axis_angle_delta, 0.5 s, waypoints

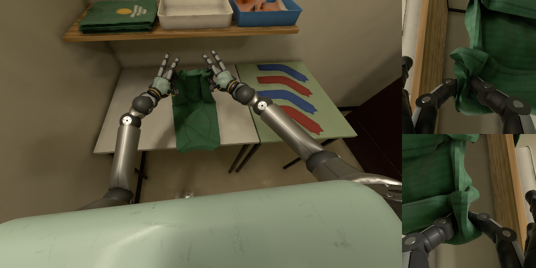R 722 -110 1032, 83 55 -7, 9 0 100, 0, tips 0 -18 142, 23 78 145, 0 0 145, -23 86 142. L 716 51 1028, 84 -54 -8, -9 1 -100, 0, tips 0 9 143, 23 -78 145, 0 -8 147, -23 -89 140. Base. Head -6 59. Camera 123 -8 1456, 51 -6 -86, -11 -99 0

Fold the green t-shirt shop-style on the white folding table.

right position: 3.6 0.0 0.0; rotation: -0.55 0.74 -0.40 0.1; gripper: 0.0; thumb: 0.0 2.7 -1.4; index: 0.0 0.0 0.0; middle: 0.0 -4.0 -3.6; ring: 0.0 0.1 0.0
left position: 3.6 0.0 0.1; rotation: 0.38 -0.79 0.49 0.1; thumb: 0.0 -2.9 -1.9; index: 0.0 0.0 0.0; middle: 0.0 4.6 -3.8; ring: 0.0 -0.1 0.0
base: -3.5 -0.1 0.0
